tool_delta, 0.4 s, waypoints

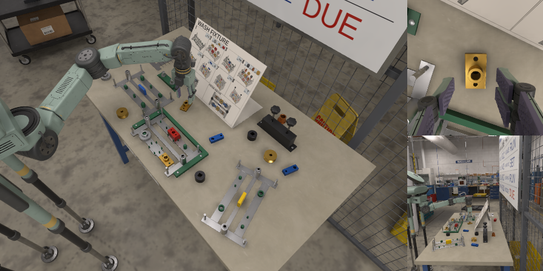R -83 889 852, 0 100 -1, 89 0 -45, 52. Base. Camera 958, 0 81 58, 100 0 0

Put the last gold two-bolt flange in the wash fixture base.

R501501548500501500497 B500500500
